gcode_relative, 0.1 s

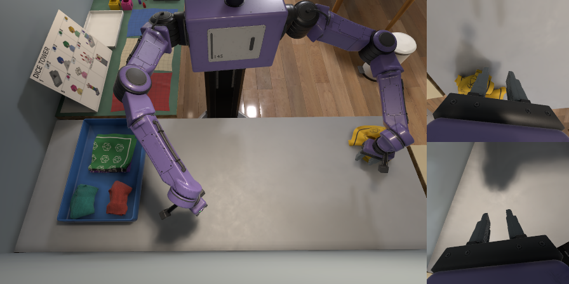R 645 -192 938, 2 6 -100, -76 -65 -5, 37. L 513 515 866, 1 8 -100, -52 -85 -8, 40. Base. Camera 783 -132 1757, -42 3 -91, 9 100 -1

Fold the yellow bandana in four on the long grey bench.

T2 G91 G1 X-0.1 Y-0.3 Z-5.6 A0.2 B-0.6 C4.2 S39.7
